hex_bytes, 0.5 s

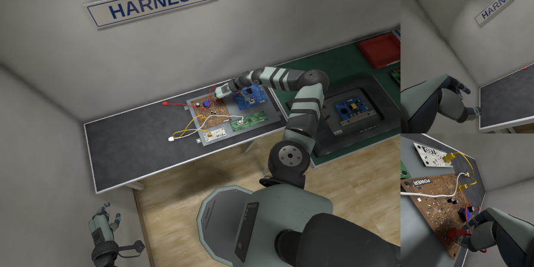R 106 935 548, -14 95 26, -94 -5 -34, 7, tips 12 25 105, 13 52 106, 6 37 56, -8 35 50. L -271 691 -6, -3 86 50, 62 41 -67, 21, tips 13 -16 104, 13 -63 105, 5 -37 62, -8 -34 55. Base. Camera 985, 1 94 35, 100 -1 0

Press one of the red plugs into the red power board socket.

7F180080480794E7F1FFF7FD8107F280C7C87EF8017FF7F18008077F2800800800800800800BD8800800800800800800800800800800800800800800800
